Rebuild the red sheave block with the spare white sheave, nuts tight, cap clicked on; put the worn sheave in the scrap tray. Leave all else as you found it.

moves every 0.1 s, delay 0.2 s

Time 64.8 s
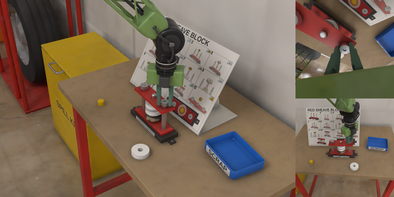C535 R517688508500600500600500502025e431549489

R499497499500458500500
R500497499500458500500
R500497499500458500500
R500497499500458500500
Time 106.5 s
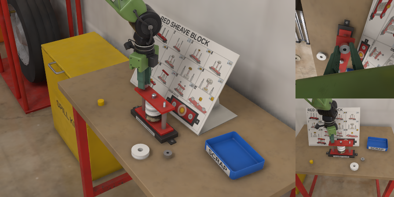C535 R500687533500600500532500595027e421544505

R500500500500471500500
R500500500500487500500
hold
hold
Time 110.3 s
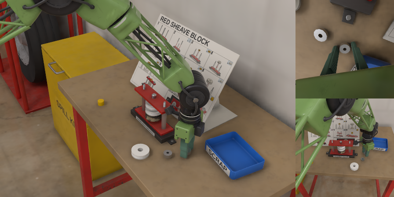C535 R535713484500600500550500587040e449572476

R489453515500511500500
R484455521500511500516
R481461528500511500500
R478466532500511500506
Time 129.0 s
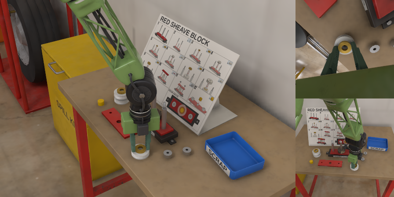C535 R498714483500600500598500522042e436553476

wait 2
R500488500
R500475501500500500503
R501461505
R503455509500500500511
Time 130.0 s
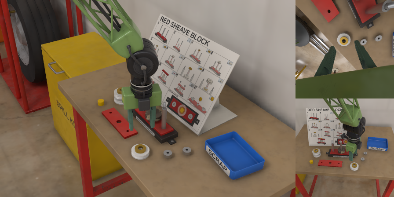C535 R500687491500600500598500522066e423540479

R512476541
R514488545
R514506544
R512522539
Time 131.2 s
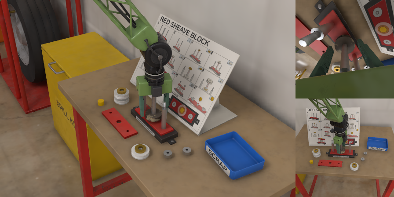C535 R509706520500600500598500522072e434557499

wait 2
R500500500500500500460
R500500500500500500460
R500500500500500500460
R500500500500500500460
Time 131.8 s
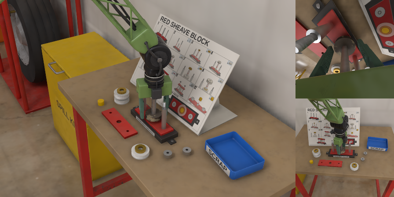C535 R508707520500600500598500522069e435557499

R500500500500500500490
R500500500500500500490
R500500500500500500490
hold
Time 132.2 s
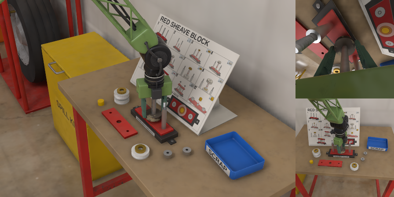C535 R508707520500600500598500522057e435557499

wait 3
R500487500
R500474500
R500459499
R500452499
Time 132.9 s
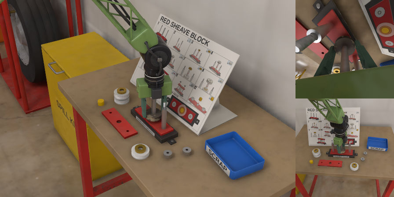C535 R509704520500600500598500522057e432554499

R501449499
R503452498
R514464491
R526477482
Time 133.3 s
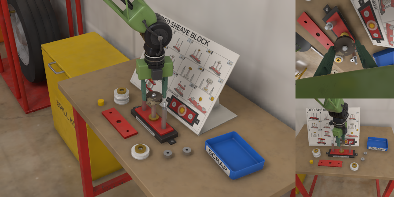C535 R509681520500600500598500522058e424543496

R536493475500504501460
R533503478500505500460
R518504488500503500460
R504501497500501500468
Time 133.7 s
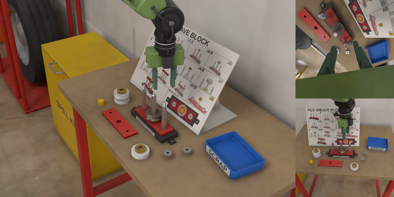C535 R520675512500600500598500518039e429547490

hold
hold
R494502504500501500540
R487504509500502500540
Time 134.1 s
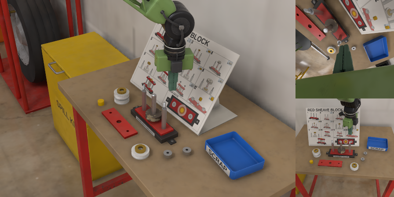C535 R523676510499600500599500517000e430548490

R482510513500502500540
R481515514500503500540
R480519514500503500540
R480521513500503500536
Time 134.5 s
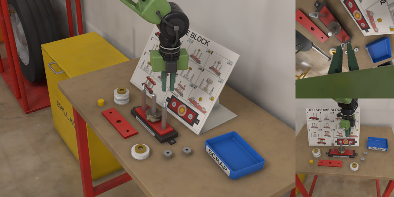C535 R516680515500600500599500513036e427547493

R483522511500503500500
R488523509500503500500
R494526504500503500500
R498529501500503500500
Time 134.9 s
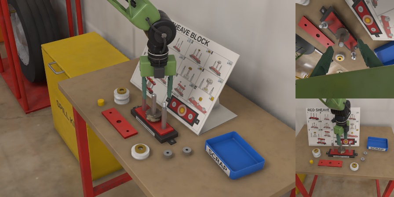C535 R509688520500600500600500510072e427548497

R500531500500503500500
R500530500
R500524500500501500500
R500518500
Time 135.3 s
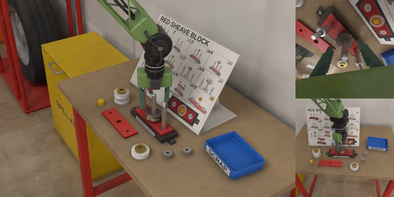C535 R509701520500600500600500505072e433555499

R500509500
hold
hold
hold
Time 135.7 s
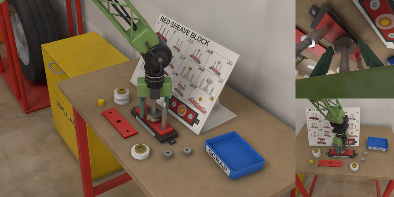C535 R508707520500600500600500505072e435557499

R500500500500500500460
R500500500500500500460
R500500500500500500460
R500500500500500500460
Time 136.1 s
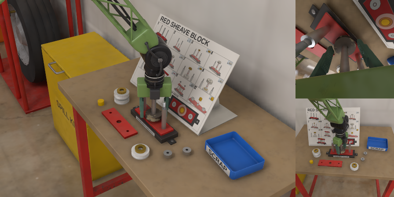C535 R508707520500600500600500505060e435557499

R500500500500500500490
R500500500500500500490
R500500500500500500490
hold
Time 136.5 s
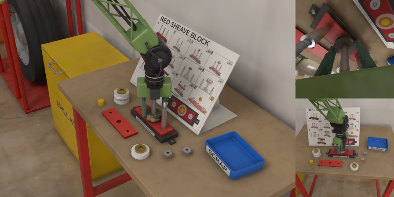C535 R508707520500600500600500505056e435557499

hold
R500487500
R500473500
R500459500
R501452500
R501449499
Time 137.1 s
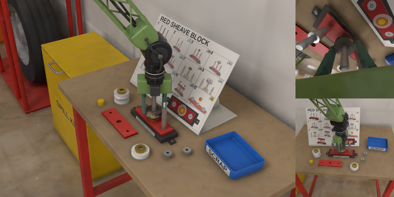C535 R508700520500600500600500505056e430552498

R503451497
R514464490
R526478482500501500500
R536494475500503500500
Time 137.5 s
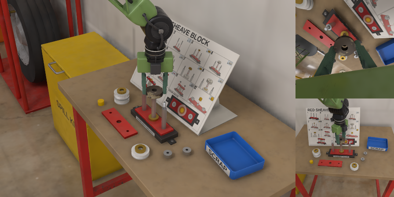C535 R510679519500600500600500505056e423543495

R541504472500505500500
R543512470500508500500
R542516471500510499500
R541518471500511499500
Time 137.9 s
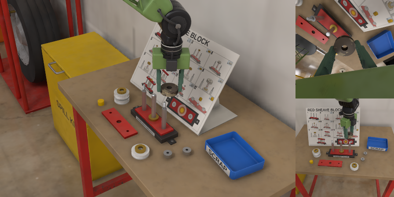C535 R527678507499600500600501497056e433552488

R541519472500511499500
R541522472500510500500
R540522473500510499500
R539524472500511499500
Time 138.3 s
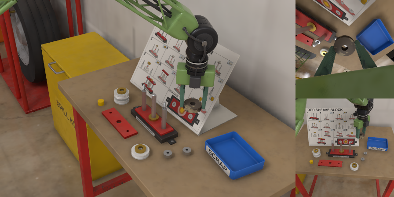C535 R543684496499600500599501483056e445567481

R538524473500511499500
R537526474500510500500
R535525476500510500500
R527521481500508499500
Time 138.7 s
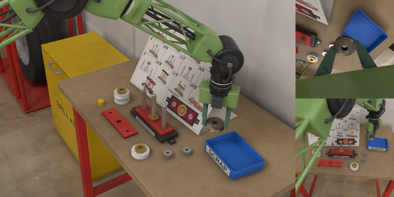C535 R560695485499600501595501468056e457585474

R518515488500505499500
R508507495
hold
hold
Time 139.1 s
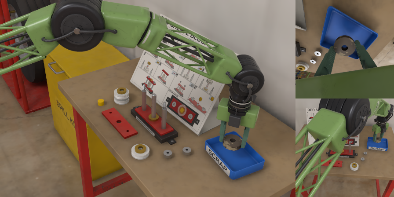C535 R570702478500600501591501459056e462598471

hold
R502509500
R503518500
R503525500
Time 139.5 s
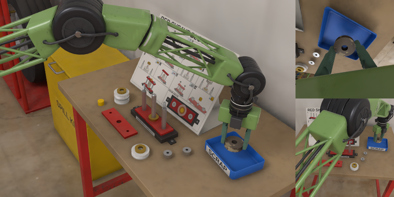C535 R570704478500600501591500459056e463599471

R501524500
R500520500
R500513500
R500506500
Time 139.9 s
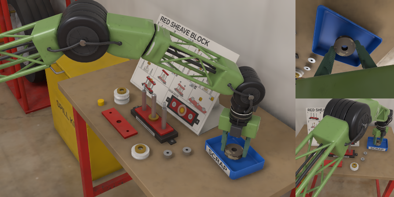C535 R571713477500600501591501459056e465605471

hold
hold
R500500500500501500513
hold
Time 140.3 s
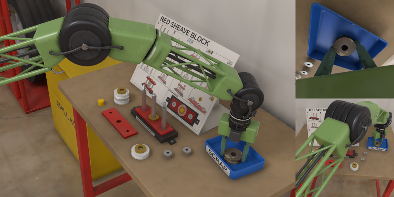C535 R571715478500600500591501459056e465606471

R500499500
hold
hold
hold
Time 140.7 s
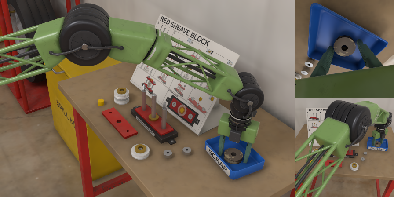C535 R571715477500600500591501458069e465606471

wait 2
R500489500500499500500
R498477500499498500500
R490471500499496499500
R481474502500494500500
